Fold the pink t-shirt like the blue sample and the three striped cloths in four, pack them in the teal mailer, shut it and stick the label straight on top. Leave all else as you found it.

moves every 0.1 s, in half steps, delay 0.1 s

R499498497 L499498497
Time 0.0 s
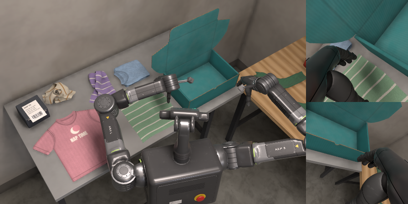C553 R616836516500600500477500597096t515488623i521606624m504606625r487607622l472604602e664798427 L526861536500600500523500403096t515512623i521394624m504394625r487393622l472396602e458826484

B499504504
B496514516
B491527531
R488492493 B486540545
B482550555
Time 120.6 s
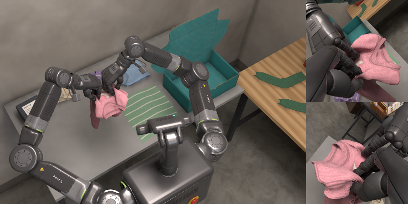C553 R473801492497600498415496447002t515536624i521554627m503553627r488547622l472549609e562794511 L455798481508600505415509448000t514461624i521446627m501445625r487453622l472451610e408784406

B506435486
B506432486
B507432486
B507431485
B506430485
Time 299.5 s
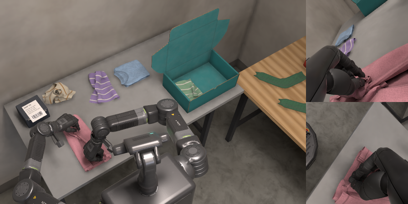C553 R449884453528594520423534446000t514542623i522548625m505550625r487547622l473549609e525832484 L417880490523594525436534431000t516460625i522447626m502451625r487453621l472451609e392836386

hold
hold
hold
R503498499 L502496501
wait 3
L503494499
R503496499 L506490500497500501500
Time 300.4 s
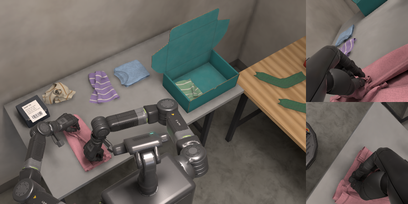C553 R449884453528594520423534446000t514542623i522548625m505550625r487547622l473549609e526832484 L417880490523594525436534431000t516460625i522447626m502451625r487453621l472451609e392835387

R504494502499500502500 L509484504496498505500
R504492502 L514480508493498506500
R506492502498500504500 L519474512492498510500
R506490500 L524470516490496509500
R507490503498500504500 L527476518489496511500
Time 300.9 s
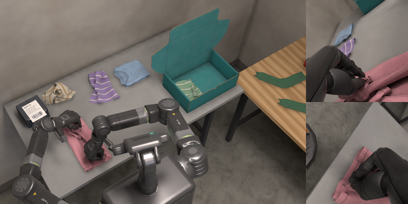C553 R450882453526595519423533445000t514542623i522548625m505550625r487547622l473549609e527832484 L420875492518596520436527428000t516460625i522447626m502451625r487453621l472451609e392830390

R507492503497500503500 L529484518487496510500
R511494505496500505500 L534490523487494510500
R513496505 L538496524487492510500
R514496508498500506500 L541498526489492511500
R512496507496500505500 L541500526490494509500
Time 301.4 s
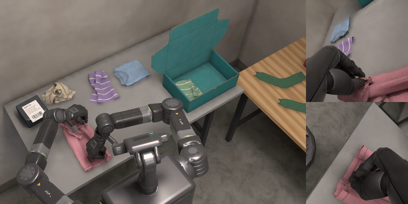C553 R452881455523596516422528445000t514542623i522548625m505550625r487547622l473549609e532832485 L429874498508599510438512422000t516460625i522447626m502451625r487453621l472451609e397824399

R510496506 L537502521491494507500e528478537
R509498506499500502500 L528506516493494506500
R506502502499500502500 L520516510
R503504499 L510524506
R500508496500500500500 L504528500
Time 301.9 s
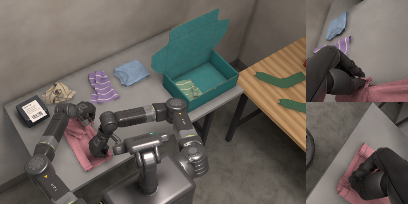C553 R454882456521597515421526444000t514542623i522548625m505550625r487547622l473549609e535833486 L434877502504600506441507420000t516460625i522447626m502451625r487453621l472451609e403822405

R495508496501500498500 L494522493505502498500
R492508493504500495500 L482518486509506493500
R489506489507500494500 L472514478515508489500
R487504488507500492500 L469508476515508489500
R487504488506500491500 L470504477515506489500
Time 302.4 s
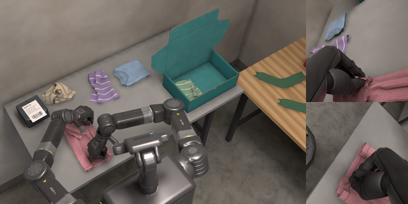C553 R452884454526595518423532445000t514542623i522548625m505550625r487547622l473549609e531833485 L429882499511598515438518424000t516460625i522447626m502451625r487453621l472451609e399829399

R491502490 L477502482510504491500
R496500494503500497500 L486500488507504494500
R499498497 L494498493
hold
hold
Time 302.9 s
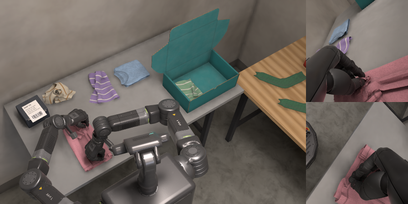C553 R451884454528594520423534446000t514542623i522548625m505550625r487547622l473549609e527833484 L427882497515597518437524426000t516460625i522447626m502451625r487453621l472451609e397832395

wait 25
L495496496503500499500
R501498498 L489496491503502497500
R499498497 L478496485505504493500
R498498495 L473496480507504494500
L475498481507504494500
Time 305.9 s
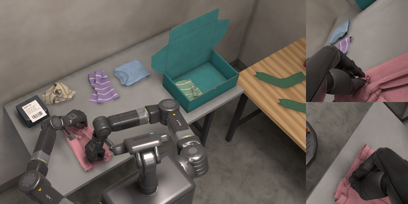C553 R450884453528594520423534446000t514542623i522548625m505550625r487547622l473549609e527833484 L424882495518596520436527428000t516460625i522447626m502451625r487453621l472451609e396834393

R499498497 L484496487
L492496493503502499500
hold
hold
hold
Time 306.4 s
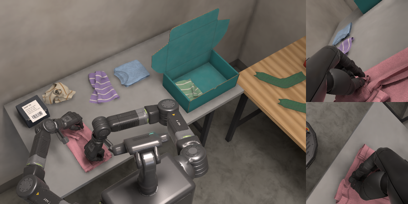C553 R450884453528594520423534446000t514542623i522548625m505550625r487547622l473549609e527833484 L421882493521595523436531430000t516459625i522447626m502451625r487453621l472451609e395836391

R501498498497500501500t507537478i496476487m500487493r500501500l499500500 L501498498t506455472i495529485r500499500l500499500
R501496498496500505500t505523488i498489494m499497496r499507500l498506501 L499498497t503471485i497517492m502503497r500493501l499494501
R501496498494500509500t502498499i500508500m499511499r499516500l499512501 L497498497497500501500t500499497i498497499m502489500r499482502l498485501
R501494498494500510500t502483502i500519500m500517500r500518501l500521500 L496498494497500503500t499515500i499487500m502482501r499481500l500481500
R499496497494500510500t503480502i499521500m501517500r501511499l501515499 L498498495497500503500t499518500i499481500m501483500r501488499
R500496496494500509500t502483502i499516500m501510501r501508499 L498498495497500503500t500517500i499486498m501489500r501493499l501492499
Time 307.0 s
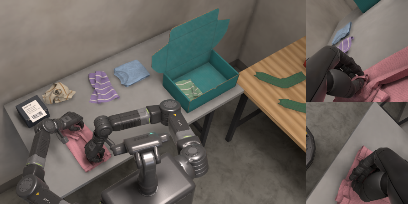C553 R449884453522596516422527444020t515530624i522564625m504566625r487565622l472568610e530834484 L420882492519596521435529429020t515470624i521435626m504434625r487434622l471432610e395835391

R496498494495500507500t500494500i499506500m500503500l501503499 L493496495t500507500i500495499m500497500l501496499
R490498492496500505500t500499500l500502500 L488496493497500503500i500501499e496486500
R482496486495500507500t500501500i500499500 L478494485496500505500m500501500
R476492479492500510500 L470490479495500507500
R480484481490502513500 L466484473493500508500t500499500
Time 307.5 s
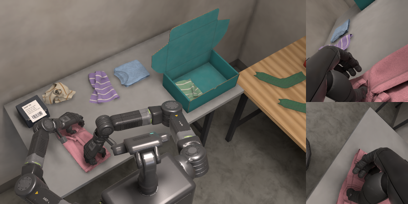C553 R447884451517598512420521443030t515524624i521570625m504569625r488569621l472572609e530836483 L417881491517597518434525429031t515476624i521430625m504431625r487431622l472428609e393832389

R487476488490504513500 L468472474490498509500
R500456500492508514500e522488509 L476454473487492510500
R508440507493512512500 L485438472487486510500
R514434512494518510500 L490432472490482509500
R518440514494520509500 L492438471491482507500
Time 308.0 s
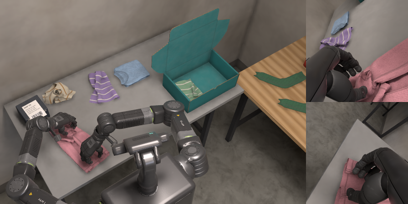C553 R444875450506600504415508447030t515524624i521569625m504569625r488569621l472572609e535834485 L410872484509599511438514423030t515476624i521431625m504431625r487431622l472428609e386823384

R520446519495522507500 L493446469491482505500e476454473
R522450526497524507500 L493450469494482504500e478456469
R528454533497528507500 L494454467495480502500
R532454539498530506500 L494456467495480502500
R536458545498532506500 L497460466495478502500
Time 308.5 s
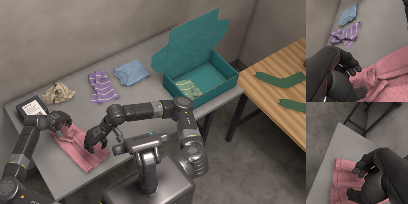C553 R450861457500600500405500468030t515524624i521569625m504569625r488569621l472572609e545830488 L407859476503600506452506412030t515476624i521431625m504431625r487431622l472428609e381813376

R538460550498534504500 L497462464497478501500
R542466556498536504500 L498466462497478501500
R541470558499536502500 L499470465497478501500
R539476553499534502500 L502478468497480501500
R534482544502528501500 L502484475498484499500
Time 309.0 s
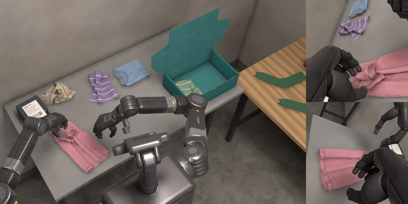C553 R459854469497600499400497495030t515524624i521569625m504569625r488569621l472572609e559826488 L406852468501600504468504405030t515476624i521431625m504431625r487431622l472428609e378807368

R526488532502520501500 L501490481498490499500
R516492519500512500500 L501492487500494500500
R507494509500506500500
L500498496500498500500
L501498498
